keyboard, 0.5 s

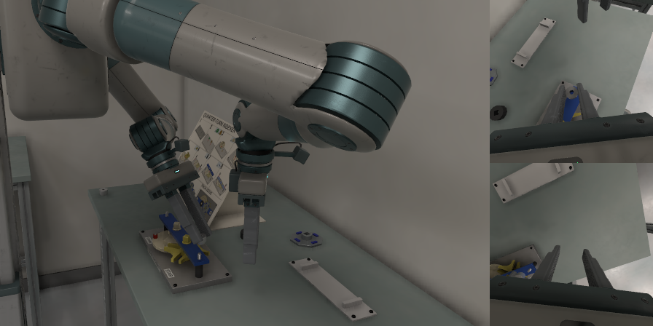R 29 431 829, 0 100 0, -8 0 -100, 52. L -80 477 979, 50 82 -28, -50 1 -87, 27. Base. Camera 592, 1 30 96, 100 -4 0

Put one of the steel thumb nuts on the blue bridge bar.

L> f11 s5 x27
